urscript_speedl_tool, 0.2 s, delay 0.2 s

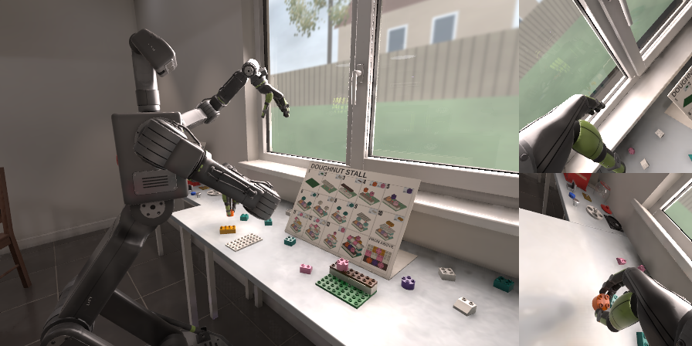R -142 421 1105, 0 100 0, 14 0 99, 24, tips 15 27 124, 23 67 125, 6 65 125, -10 40 60, -21 40 55. L 71 18 1228, 0 100 0, -93 0 -36, 96, tips 15 12 123, 21 -106 124, 4 -106 125, -13 -107 122, -28 -104 102. Base. Camera 1234, -1 22 97, 100 3 0

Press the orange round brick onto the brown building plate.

speedl(in_tool([-0.190, -0.129, -0.017, -0.01, 0.05, 0.49]), a=5) # right
rq_move(231) # right
set_thumb([0.000, 0.005, -0.003]) # right
set_index([0.000, 0.000, 0.000]) # right
set_middle([0.000, 0.000, 0.000]) # right
set_ring([0.000, 0.000, 0.000]) # right
set_little([-0.001, 0.003, -0.007]) # right
speedl(in_tool([-0.002, 0.000, 0.000, 0.00, 0.00, 0.00]), a=5) # left
rq_move(0) # left
set_thumb([0.000, 0.000, 0.000]) # left
set_index([0.000, 0.000, 0.000]) # left
set_middle([0.000, 0.000, 0.000]) # left
set_ring([0.000, 0.000, 0.000]) # left
set_little([0.000, 0.000, 0.000]) # left
set_base([0.000, 0.000, 0.00])
